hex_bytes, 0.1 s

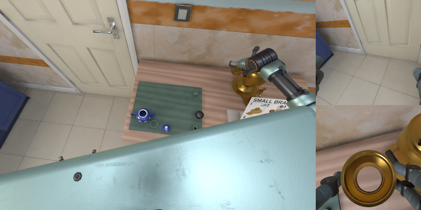R 448 614 502, 19 82 53, 94 0 -34, 64, tips 0 -42 146, 12 41 146, -12 36 147. L -409 763 52, -40 42 82, 91 30 29, 126, tips 0 75 145, 12 -74 147, -12 -74 147. Base. Camera 867, 0 91 41, 100 0 0

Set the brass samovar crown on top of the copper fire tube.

8D58C67E97718008C69C2800800800800800800800800800800800800800800800000800800800800800800800800800800800800
